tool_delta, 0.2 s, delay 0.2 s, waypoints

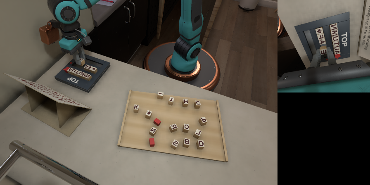R -242 515 577, 0 100 0, -41 0 -91, 21. Camera 1363, 1 79 61, 100 -2 0

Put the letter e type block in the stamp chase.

R500500511500500499479
